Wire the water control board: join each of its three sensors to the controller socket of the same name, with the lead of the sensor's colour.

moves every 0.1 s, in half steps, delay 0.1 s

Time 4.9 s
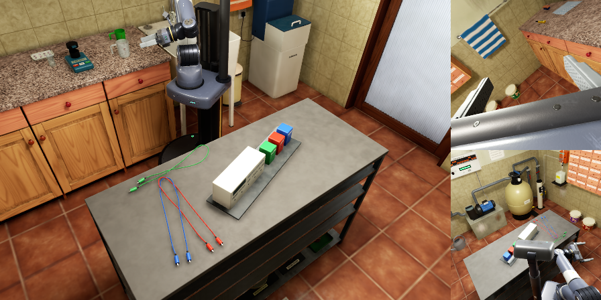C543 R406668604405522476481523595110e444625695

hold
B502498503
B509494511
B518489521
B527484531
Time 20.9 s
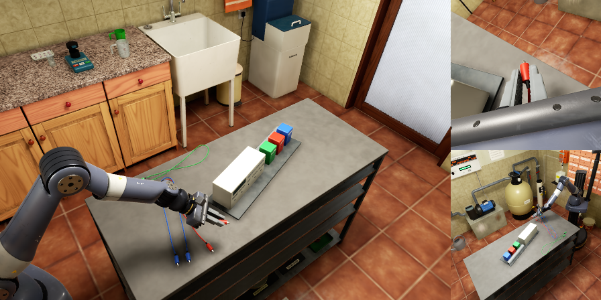C543 R503738417580560502498506400014e407643382

R502452506506462498500
R502452506504462499500
R500452506503462497500
R502450506503462497500
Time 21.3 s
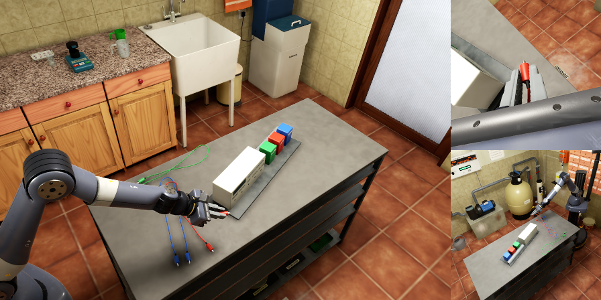C543 R503728418576559526526509404014e404636373

R501452504501462496500
R501452504500462494500
R499452504500462494500
R499452504498462494500
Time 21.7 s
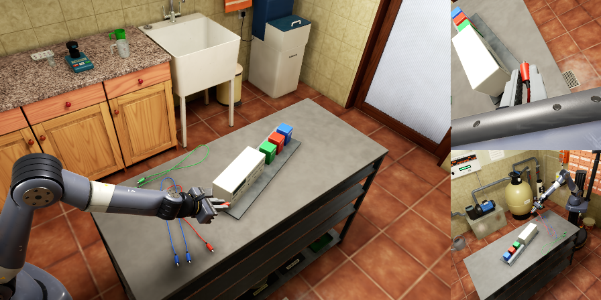C543 R504717420566556550556508417014e402633365

R499452503498464494500
R499458503498468494500
R499464503496472493500
R499472503496476495500
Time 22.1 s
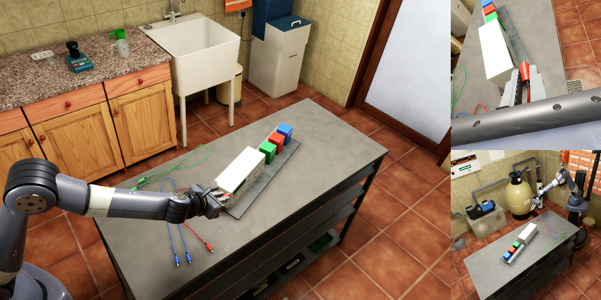C543 R504708420555555563573504432014e402632362

R498480501497484497500
R499490498497492499500
hold
R498498501
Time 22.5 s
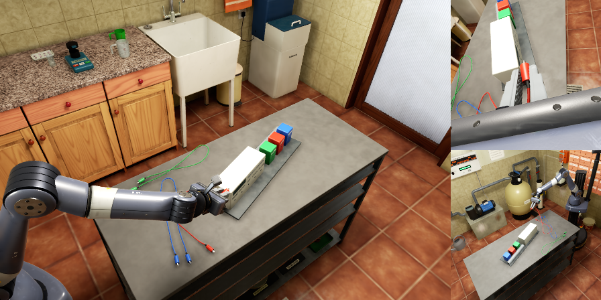C543 R503704420548556568582500442014e403632360

hold
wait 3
R497498499
hold
hold
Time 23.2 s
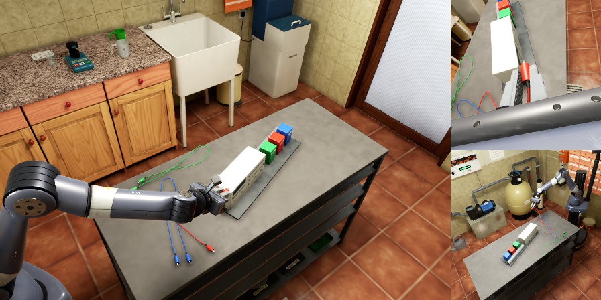C543 R503704420548556568582500442014e403632360

hold
B499498501
B495494504
R499498498 B489488509
B484481514
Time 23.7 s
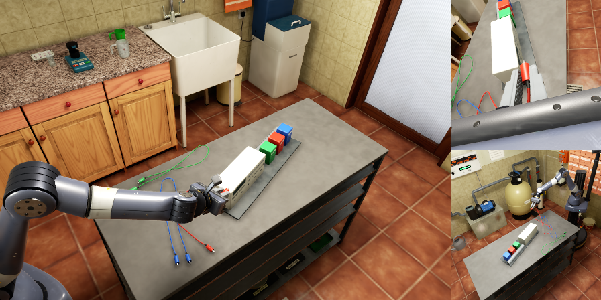C543 R503704420547556568582500443014e403632359

B479474519
B474468523
B470463527
B466458530
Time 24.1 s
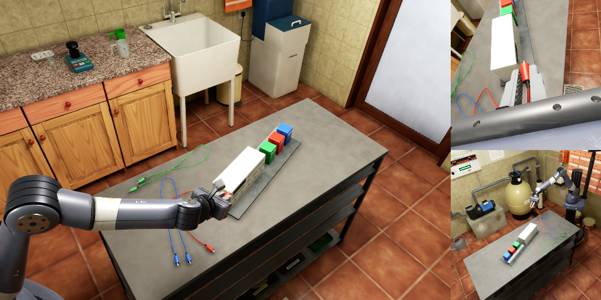C543 R505704416543556571585500448014e408632350

B463454534
B461451536
B459448537
B457445538
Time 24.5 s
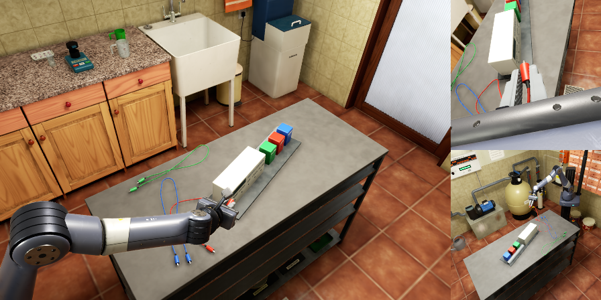C543 R508704407534556576591500459014e421632329

B457445539
B457446539
B458447539
B458447538
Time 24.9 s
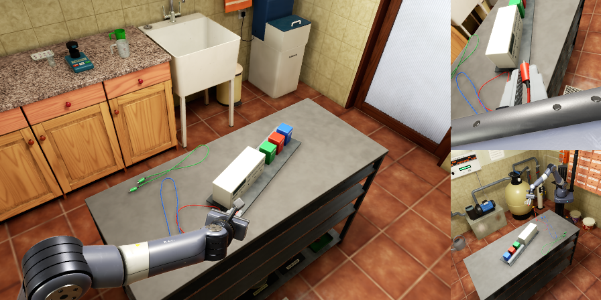C543 R513704400526556579595500468014e432632316

B461450536
B463454533
B467458530
B470463527
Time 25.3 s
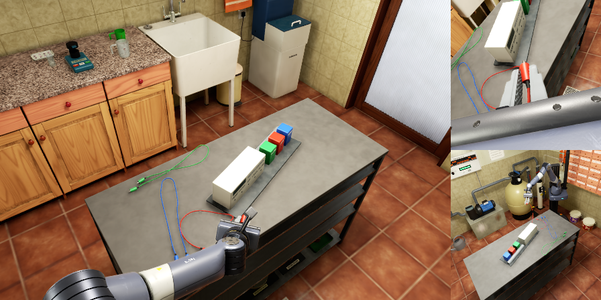C543 R518704394518556581598500479014e447632301

B474468524
B478474520
B484480515
B489487509
